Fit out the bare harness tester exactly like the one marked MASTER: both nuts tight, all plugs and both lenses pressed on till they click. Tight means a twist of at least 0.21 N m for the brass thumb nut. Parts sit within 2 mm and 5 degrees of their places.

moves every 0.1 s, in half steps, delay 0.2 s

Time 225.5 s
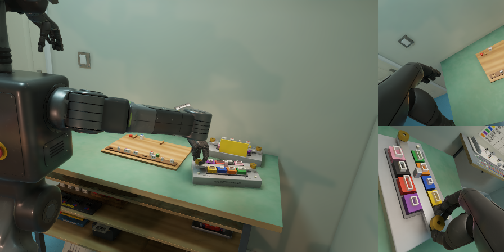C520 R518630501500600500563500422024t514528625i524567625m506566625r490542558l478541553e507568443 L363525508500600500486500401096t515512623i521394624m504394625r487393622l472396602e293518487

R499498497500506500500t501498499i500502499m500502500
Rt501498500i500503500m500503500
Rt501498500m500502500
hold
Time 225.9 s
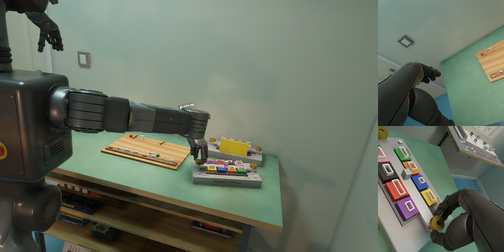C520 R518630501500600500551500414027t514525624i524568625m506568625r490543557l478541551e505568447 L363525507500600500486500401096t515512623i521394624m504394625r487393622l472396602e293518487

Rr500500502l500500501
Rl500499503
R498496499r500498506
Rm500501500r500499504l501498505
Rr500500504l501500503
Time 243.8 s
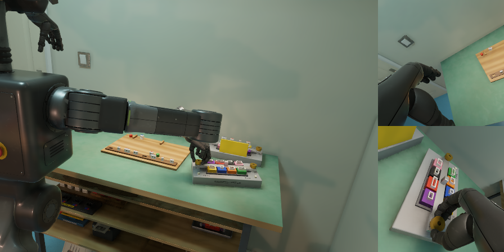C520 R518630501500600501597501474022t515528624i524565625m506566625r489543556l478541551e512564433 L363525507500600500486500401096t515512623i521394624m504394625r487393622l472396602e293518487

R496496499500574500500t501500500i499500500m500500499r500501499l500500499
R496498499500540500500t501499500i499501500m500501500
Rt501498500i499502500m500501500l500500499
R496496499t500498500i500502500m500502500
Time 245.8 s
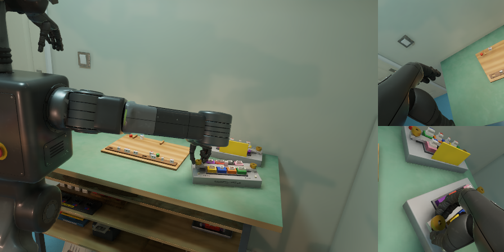C520 R518630501500600499578500563031t515524624i524570625m506570625r490541562l478540557e518559412 L363525507500600500486500401096t515512623i521394624m504394625r487393622l472396602e293518487

R502496501502426501500l501500501
R501496503502434501500
R502496501502438501500r500499501
R502496501500436500500
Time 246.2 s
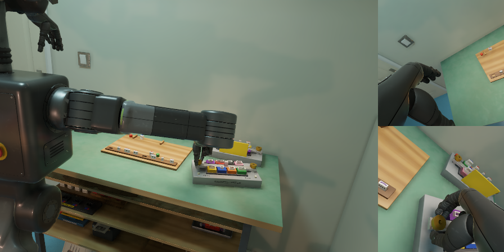C520 R518630501500600499528500596031t515524624i524570625m507570626r490541565l479539559e518556404 L363525507500600500486500401096t515512623i521394624m504394625r487393622l472396602e293518487

R502496501500436500500
R500498500500434500500
R497498501500434500500e498506529
R496496501500424500500
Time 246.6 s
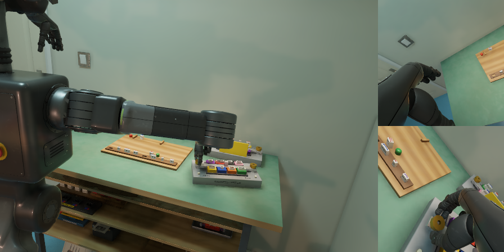C520 R518630501500600500485500599031t515524624i524570625m507570625r490540566l479539559e518556404 L363525507500600500486500401096t515512623i521394624m504394625r487393622l472396602e293518487

R497496501500410500500
R497498501500396500500
R497498501500384500500
R497496501500390500500t500504500i500496500m500495500
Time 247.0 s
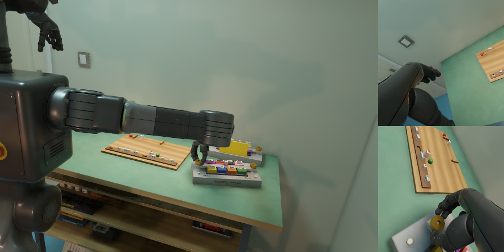C520 R518630501501600500438501579031t515524624i524570625m507570625r490540566l479539559e518559413 L363525507500600500486500401096t515512623i521394624m504394625r487393622l472396602e293518487

R497496501500418500500t500503500i500498500m500498500
R498498499498456499500t499500500i500499500
R499498497498498499500t499500500i500499500m500499500
R498498495499536497500t500508498i500495499m499495498r500500499l500500499
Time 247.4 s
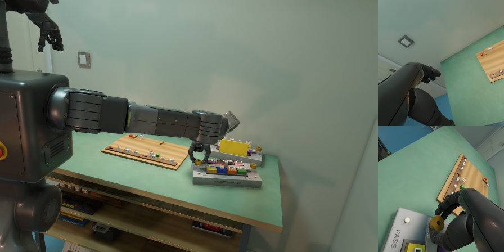C520 R518630502500600501402500520026t516526624i524568625m507567626r490540566l479539559e512565432 L363525508500600500486500401096t515512623i521394624m504394625r487393622l472396602e293518487

R500498494501578498500t501516496i499492498m499491497r500500497l500500497
R499498496501606498500t502519494i499490497m499490496
R497496497500614500500m500492497r500500497l501501497
R497496497502610501500i499490497r500500497l501501498
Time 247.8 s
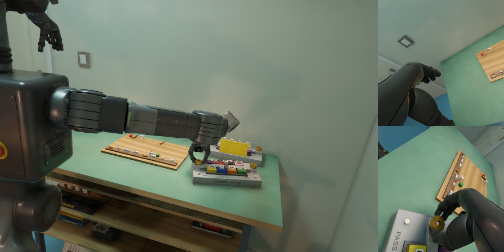C520 R518630501501600500408501538022t514528624i524566625m506565624r490540565l479539558e514564426 L363525508500600500486500401096t515512623i521394624m504394625r487393622l472396602e293518487

R497496497504592501500t504516495m500492497l501501498
R497496497502576501500r500500497l500500498
R496496499500568500500t505516496l500500498
R496496499500566500500t505514496i498491498m500492498r500501497l500500498
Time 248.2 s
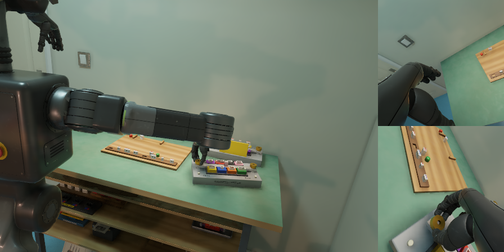C520 R518630501501600500456500590020t513530623i524566625m506565624r490540561l479540555e518558409 L363525507500600500486500401096t515512623i521394624m504394625r487393622l472396602e293518487

R494496498502566501500i498492498m500493498l500501498
R494496498502564501500t504512497i498493498m500494498r500501498
R494496498501564498500t504510497i498494498m500495498r500501498
R494498500501568498500t504508499i499494499m500496499l500501499
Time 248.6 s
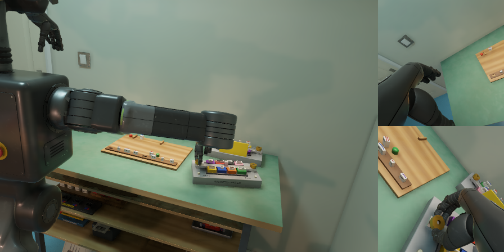C520 R518630501500600499500501600021t514530623i524566625m506564625r490541558l479541552e518556404 L363525507500600500486500401096t515512623i521394624m504394625r487393622l472396602e293518487

R494496500501578498500t503507499r500501499
R496496501502586501500t503509498i499492498m500495498r499502499e499506538
R495498502502598501500t503508498i499493498m500495498
R495498502501610498500t503505499i499495499m500497499
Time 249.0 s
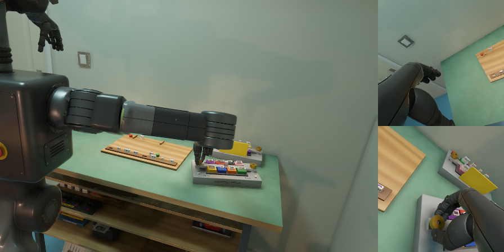C520 R518630501500600500545500589021t515529624i524567626m506565625r490542556l478542551e518557405 L363525507500600500486500401096t515512623i521394624m504394625r487393622l472396602e293518487

R495498502501620498500t502504499i499497499m500498499r500500501
R497498503500624500500t502503499m500499500l501499501
R497498503500624500500r500499502l501499502
R497496503498626499500t503505499
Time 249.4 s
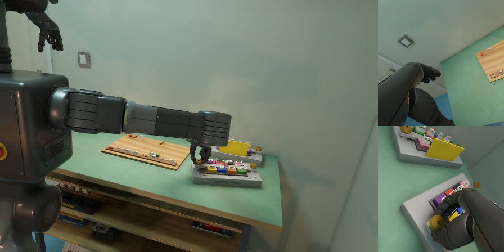C520 R518630501500600501593500537022t515529624i524567625m506565625r490543556l478542551e517561418 L363525507500600500486500401096t515512623i521394624m504394625r487393622l472396602e293518487

R497496503498624499500t503510498i499495499m500496499e457530593
R499496502498624499500t503513497i499494499m500495498r500500499l500500499
R497496501499604497500t502506499i500497499m500498499r500500499
R497496501499574497500t500499500i500501500m500501500l501500500e471508547
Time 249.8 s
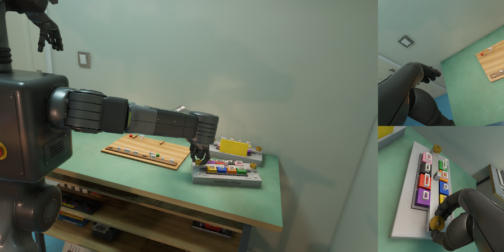C520 R518630501499600501589501455022t514528624i523566625m506565625r490542558l478541553e510567437 L363525507500600500486500401096t515512623i521394624m504394625r487393622l472396602e293518487

R498496499501542498500t500498500l500500501
R498496499500518500500t500497500i500502500m500502500r500500501
Rt501497500i500502500m500502500
hold
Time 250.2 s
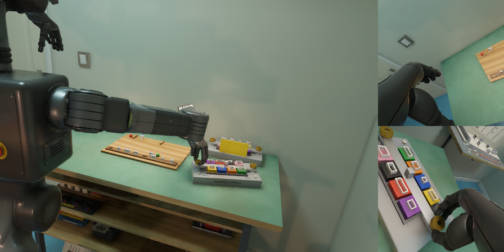C520 R518630502500600500553500415025t514527624i523567625m506566625r490542557l479541552e504570446 L363525508500600500486500401096t515512623i521394624m504394625r487393622l472396602e293518487

Rm500502500
R498498499501496498500r500499504l501498503
R499498497501484498500r500499505l500499503
R499498497500462500500i500501500m500501500
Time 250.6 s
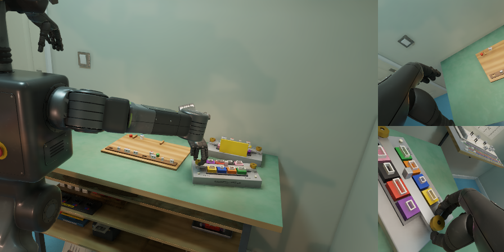C520 R518630502500600500551500414029t514524624i523569625m506568625r490542558l478541553e504570447 L363525507500600500486500401096t515512623i521394624m504394625r487393622l472396602e293518487

R499496497500428500500r500501503l500500502
R499496497500396500500r500500502
R497496497500382500500r500500502l501500502e543472420
R498498495500378500500
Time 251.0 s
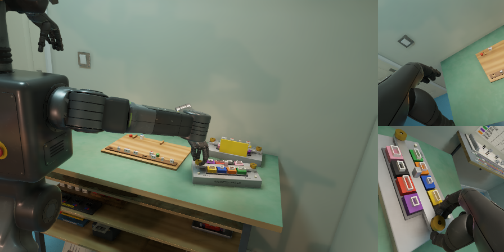C520 R518630502500600500572500430030t515524624i523570625m506570625r490541563l478540556e507569443 L363525508500600500486500401096t515512623i521394624m504394625r487393622l472396602e293518487

R497498497500378500500r500499501l500500502
R499498497500378500500r500499501l500500501
R499496497500378500500
R499496497500380500500r500500501l501499501
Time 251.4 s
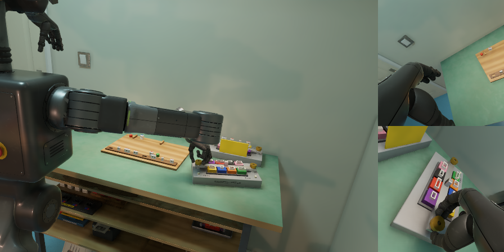C520 R518630501500600500600500506031t515524624i523570625m506570625r490541565l478540558e515564426 L363525507500600500486500401096t515512623i521394624m504394625r487393622l472396602e293518487

R499496497502394501500
R500496500502406501500
R500496500502416501500
R500496500502426501500
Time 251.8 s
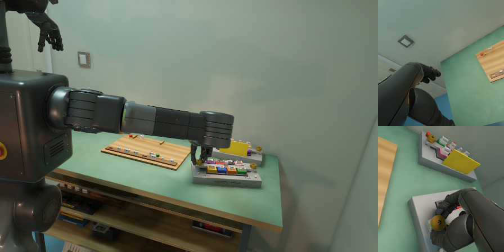C520 R518630501500600499565500576031t515524624i523570625m506570625r490540566l479539559e518558409 L363525507500600500486500401096t515512623i521394624m504394625r487393622l472396602e293518487

R502496501501434503500
R502498501501438503500
R502498501502438501500
R502496501501436498500
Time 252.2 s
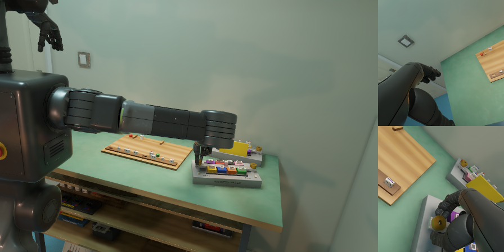C520 R518630501500600499518501598031t515524624i523570625m506570625r490540566l479539560e518556403 L363525507500600500486500401096t515512623i521394624m504394625r487393622l472396602e293518487

R499496502500436500500
R497496501500434500500
R497498501500426500500e496512541
R497498501500410500500
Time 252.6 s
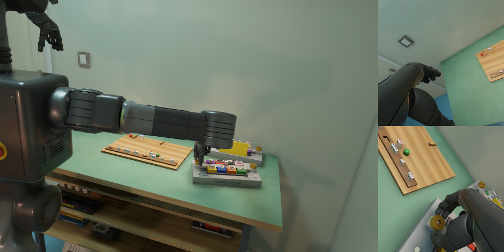C520 R518630501501600500475501597031t515524624i523570625m506570625r490540566l479539560e518557405 L363525507500600500486500401096t515512623i521394624m504394625r487393622l472396602e293518487

R499496502500396500500
R497498501500386500500
R497498501500380500500e462526625
R497498501500376500500
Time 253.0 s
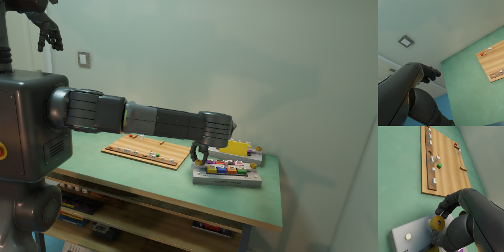C520 R518630501501600500425501567031t515524624i523570625m506570625r490540566l479539560e517561417 L363525507500600500486500401096t515512623i521394624m504394625r487393622l472396602e293518487

R497496501498384499500
R496496499498414499500
R497496497497444497500t500503500i500497500m500496500
R499496496499474497500t500504500i500496500m500495500
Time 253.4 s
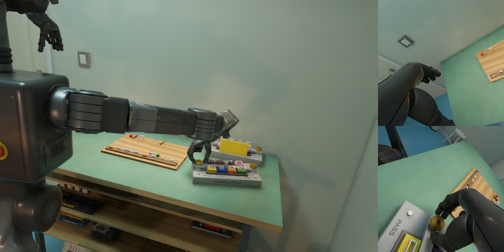C520 R518630502500600501400500492031t515524624i523570625m506570625r490540566l479539560e508565441 L363525508500600500486500401096t515512623i521394624m504394625r487393622l472396602e293518487

R499498496i500496500m500495500
Rt500499500i500496500m500496500
Rt502510498i500496499m500495498r500500499l500500499
Rt503525492i499489497m499488495r500500497l500500498
